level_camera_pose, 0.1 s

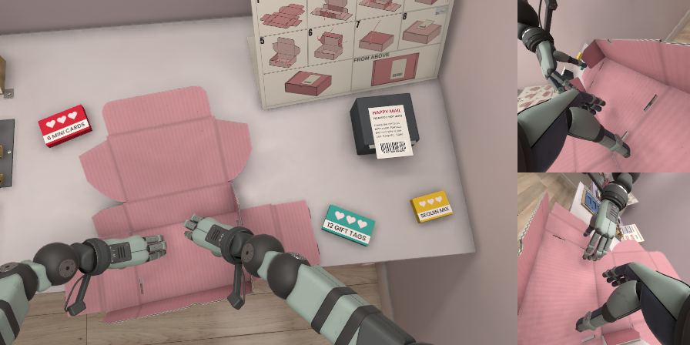R -90 911 103, -7 100 3, -88 -8 47, 80, tips 13 -7 104, 18 86 105, 3 85 105, -10 86 102. L -232 944 84, -1 99 15, -98 2 -18, 74, tips 13 4 105, 18 -83 106, 3 -81 106, -10 -83 102. Base. Camera 1785, 1 97 26, 100 -1 0
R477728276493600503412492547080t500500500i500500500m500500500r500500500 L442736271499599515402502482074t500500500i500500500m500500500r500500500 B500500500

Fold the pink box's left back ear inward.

R476737276498600500411498545080t500500501i500499500m500499500 L439728268500599510406504466061t500492500i500506500m500504500r500505500
